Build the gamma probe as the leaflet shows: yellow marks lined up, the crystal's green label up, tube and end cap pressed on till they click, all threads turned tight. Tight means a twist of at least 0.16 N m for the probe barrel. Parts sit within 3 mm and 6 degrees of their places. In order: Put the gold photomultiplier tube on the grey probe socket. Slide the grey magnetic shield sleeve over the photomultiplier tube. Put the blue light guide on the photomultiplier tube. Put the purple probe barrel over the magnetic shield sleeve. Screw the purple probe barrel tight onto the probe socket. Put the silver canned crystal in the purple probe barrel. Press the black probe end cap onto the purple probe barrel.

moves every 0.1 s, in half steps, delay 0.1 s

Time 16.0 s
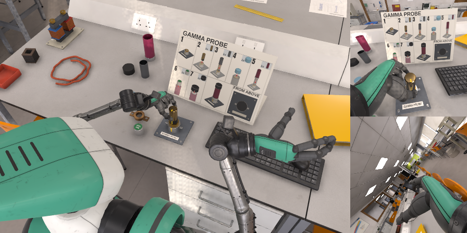C551 R574647357583483554553490416096t515488623i521606624m504606625r487607622l472604602e542726306 L488728436553583487472503404033t516486624i515420625m506456569r490459560l478460555e375718407

L496466505t499507500i500494500r500500504l500500502
L490442517501494498500r500500502
L478424536501490498500t500504500i500496500r500500502
L465422558500484497500r500500502l501500501
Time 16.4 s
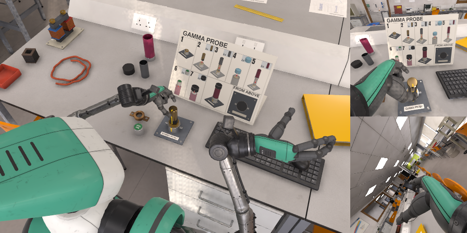C551 R574647357583483554553490416096t515488623i521606624m504606625r487607622l472604602e542726306 L486718440554583490476503403042t515492624i515414625m506456574r490459565l478460558e376715409

L455432576498482499500l501500501
L449456587498480499500
L446478591500480497500l500501501e478478506
L443498595500480497500
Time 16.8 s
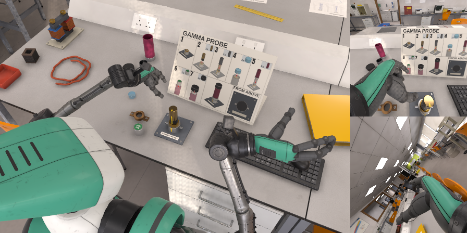C551 R574647357583483554553490416096t515488623i521606624m504606625r487607622l472604602e542726306 L478708454556583495488502401043t515493624i515413625m506456574r490459566l479461559e375710411

L442510596500482497500
L445520596500482497500
L445524596501482498500
L446526594501480498500
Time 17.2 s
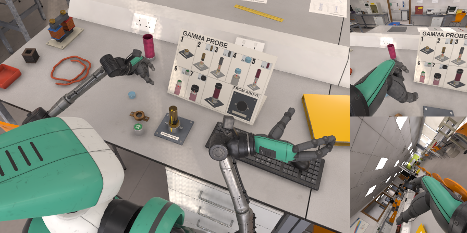C551 R574647357583483554553490416096t515488623i521606624m504606625r487607622l472604602e542726306 L467711473558581502500502400043t515493624i515413625m506456574r490460566l478461560e371709411

L446526594500480497500
L446526594500482497500
L446524594501482498500e505488506
L446526594501480498500
